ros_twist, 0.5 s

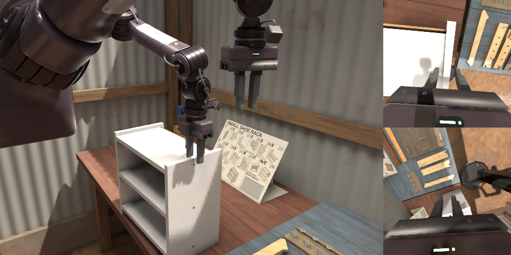R 448 -269 570, 0 1 -100, -97 25 0, 20. L 468 -55 361, 0 0 -100, 4 -100 0, 40. Base. Camera 5 -695 711, 55 78 -31, 82 -57 1

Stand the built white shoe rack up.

right_twist: {linear: {x: -0.001, y: 0.001, z: 0.001}, angular: {x: 0.01, y: 0.00, z: 0.00}}
right_gripper: {position: 0.040}
left_twist: {linear: {x: 0.000, y: -0.004, z: 0.118}, angular: {x: -0.01, y: -0.01, z: 0.00}}
left_gripper: {position: 0.040}
cmd_vel: {linear: {x: 0.000, y: 0.000}, angular: {z: 0.000}}
